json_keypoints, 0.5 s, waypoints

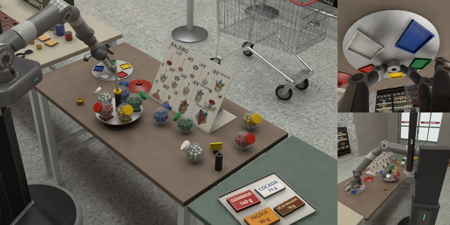R 146 774 32, 31 38 -87, -65 76 10, 27, tips 0 -26 175, 30 112 168, 0 25 178, -30 112 168. Base. Camera 1481 -1409 1493, -33 75 -58, 92 40 -1
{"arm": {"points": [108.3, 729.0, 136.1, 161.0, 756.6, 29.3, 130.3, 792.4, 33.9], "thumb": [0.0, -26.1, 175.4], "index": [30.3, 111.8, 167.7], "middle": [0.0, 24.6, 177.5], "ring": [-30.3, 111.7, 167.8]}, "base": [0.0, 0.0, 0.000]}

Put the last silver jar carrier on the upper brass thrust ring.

{"arm": {"points": [109.7, 727.0, 183.5, 157.9, 760.2, 77.5, 137.1, 784.9, 80.7], "thumb": [0.0, -8.7, 168.6], "index": [30.3, 107.2, 170.2], "middle": [0.0, -2.6, 166.5], "ring": [-30.3, 107.7, 170.8]}}
